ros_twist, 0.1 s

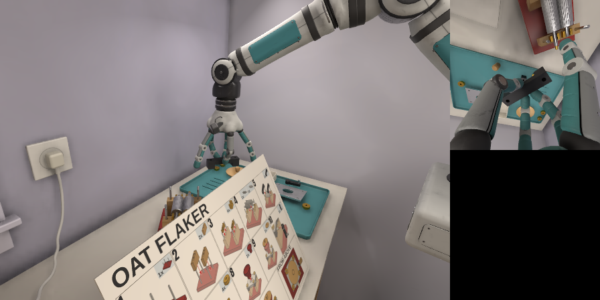R 640 201 966, 0 1 -100, 90 -44 0, 21, tips 0 -18 146, 90 -29 145, 11 15 146, -10 15 146, -89 -29 145. Base. Camera 166 722 1259, 62 -70 -36, -73 -68 4

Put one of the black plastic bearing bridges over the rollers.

twist: {linear: {x: 0.064, y: 0.221, z: 0.016}, angular: {x: 0.00, y: 0.04, z: -0.52}}
gripper: {position: 0.006}
thumb: {thumb_x: 0.000, thumb_y: 0.000, thumb_z: 0.000}
index: {index_x: 0.000, index_y: 0.000, index_z: 0.000}
middle: {middle_x: 0.000, middle_y: 0.000, middle_z: 0.000}
ring: {ring_x: 0.000, ring_y: 0.000, ring_z: 0.000}
little: {little_x: 0.000, little_y: 0.000, little_z: 0.000}
cmd_vel: {linear: {x: 0.000, y: 0.000}, angular: {z: 0.00}}
